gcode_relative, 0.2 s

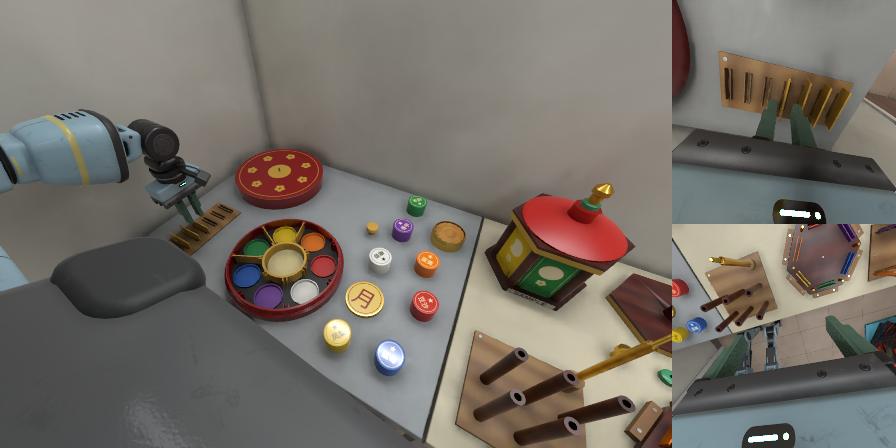R 389 -290 282, 1 1 -100, 0 -100 -1, 110. L 373 625 61, 1 0 -100, -100 -7 -1, 20. Base. Head 34 46. Camera 168 45 540, 57 39 -72, 56 -83 0

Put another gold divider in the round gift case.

T2 G91 G1 X0.0 Y0.0 Z-1.1
